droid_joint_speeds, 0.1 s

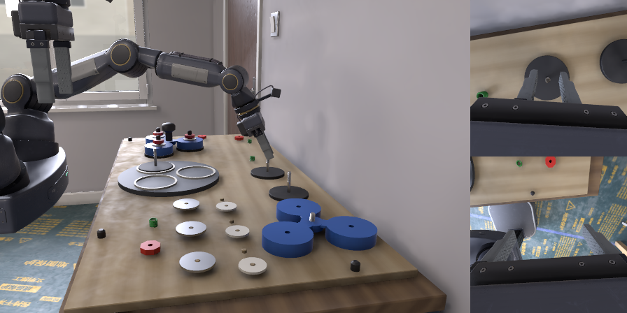R joints 30 -10 5 95 -17 86 -25, 294 -422 296, 0 0 -100, 0 -100 0, 110. L joints -23 78 -3 29 -21 55 13, 739 -53 78, 42 -11 -90, -25 -97 0, 35. Torso joints 518. Base. Camera 448 -1061 358, 18 95 -27, 98 -19 0

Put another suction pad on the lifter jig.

[0.00, 0.00, 0.00, 0.00, 0.00, 0.00, 0.00, 0.00, 0.02, 0.07, -0.01, 0.00, 0.00, -0.07, 0.01, 0.68, 0.000, 0.000, 0.000, 0.00]
